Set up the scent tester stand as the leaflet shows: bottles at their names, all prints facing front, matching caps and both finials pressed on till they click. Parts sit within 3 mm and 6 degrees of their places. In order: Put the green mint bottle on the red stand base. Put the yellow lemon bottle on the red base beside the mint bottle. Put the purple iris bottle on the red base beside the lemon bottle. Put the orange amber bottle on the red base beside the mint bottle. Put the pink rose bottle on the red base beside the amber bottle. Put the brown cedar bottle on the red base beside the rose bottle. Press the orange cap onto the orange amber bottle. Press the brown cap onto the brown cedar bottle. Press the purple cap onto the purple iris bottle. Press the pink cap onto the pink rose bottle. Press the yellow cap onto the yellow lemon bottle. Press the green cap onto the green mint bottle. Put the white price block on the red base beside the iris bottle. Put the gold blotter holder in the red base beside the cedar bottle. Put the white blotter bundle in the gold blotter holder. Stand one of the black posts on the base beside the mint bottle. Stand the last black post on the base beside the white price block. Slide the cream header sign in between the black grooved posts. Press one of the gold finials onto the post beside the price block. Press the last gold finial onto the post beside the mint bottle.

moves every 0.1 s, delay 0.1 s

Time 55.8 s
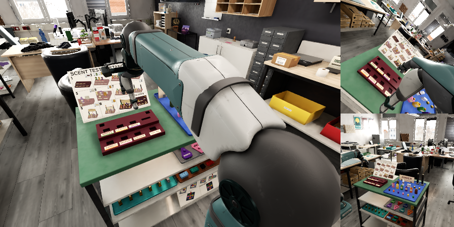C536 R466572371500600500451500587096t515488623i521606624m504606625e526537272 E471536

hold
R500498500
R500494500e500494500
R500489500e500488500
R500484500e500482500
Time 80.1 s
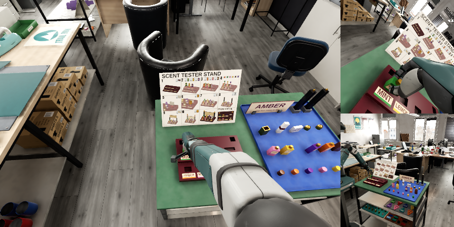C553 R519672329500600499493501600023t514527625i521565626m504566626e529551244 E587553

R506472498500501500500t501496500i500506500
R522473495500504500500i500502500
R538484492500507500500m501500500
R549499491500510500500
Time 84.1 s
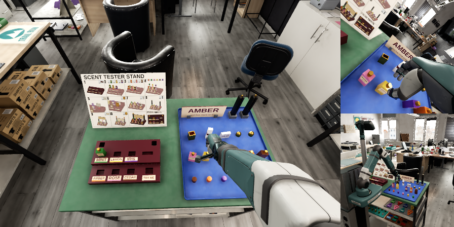C553 R545667324500600500511500599034t515522624i521572625m504572625e539547239 E587553

R498507500500498499500
R497515501500496498500
R498521501
R499522501
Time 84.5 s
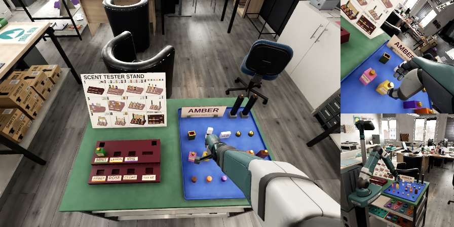C553 R544670325501600500509500600034t515522624i521572625m504572625e539549241 E587553

R500521500
R500518499
R500512499
hold
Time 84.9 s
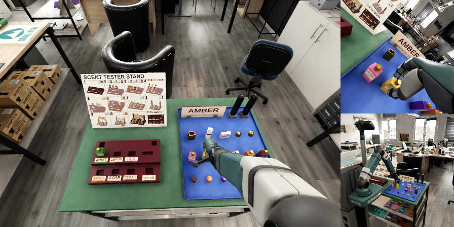C553 R544679325502600500508500600034t515522624i521572625m504572625e539553246 E587553

hold
hold
Rt501512500i500488500m500489500
hold
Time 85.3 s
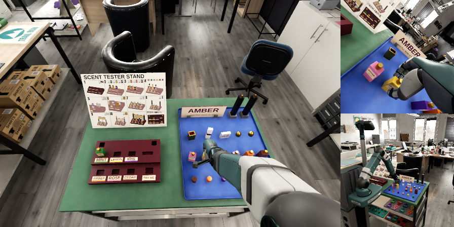C553 R544680325502600500508500600030t515524625i521569626m504569625e539554247 E587553

Rt500505500i500494500m500495500
Rt500505498i499497498
Rt501513496i499493497m500498499
Rt502519494i499489496m500495498
